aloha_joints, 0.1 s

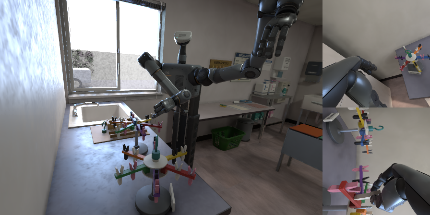R joints 112 2 -108 102 52 -103 94, 476 136 238, 49 -62 -62, 87 40 29, 0, tips 16 37 123, 24 57 124, 6 45 63, -14 43 57. L joints 28 101 19 74 94 -101 -5, 440 606 580, 0 0 -100, -100 0 0, 96, tips 17 13 122, 29 -106 123, 6 -107 125, -18 -107 121. Torso joints 771. Base. Camera 1104 707 535, -74 -62 -28, -65 75 6
[0.496, 1.755, 0.326, 1.295, 1.648, -1.757, -0.091, 1.00, 0.017, 0.013, 0.122, 0.029, -0.106, 0.123, 0.006, -0.107, 0.125, -0.018, -0.107, 0.121, 1.962, 0.030, -1.886, 1.776, 0.908, -1.799, 1.638, 0.00, 0.016, 0.037, 0.123, 0.024, 0.057, 0.124, 0.006, 0.045, 0.063, -0.014, 0.043, 0.057, 0.771, 0.000, 0.000, 0.000]

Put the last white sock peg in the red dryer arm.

[0.506, 1.764, 0.310, 1.291, 1.657, -1.753, -0.092, 1.00, 0.017, 0.013, 0.122, 0.029, -0.106, 0.123, 0.006, -0.107, 0.125, -0.018, -0.107, 0.121, 1.972, 0.020, -1.899, 1.772, 0.920, -1.785, 1.652, 0.00, 0.019, 0.051, 0.118, 0.023, 0.043, 0.118, 0.006, 0.045, 0.064, -0.013, 0.043, 0.056, 0.770, 0.000, 0.000, 0.000]
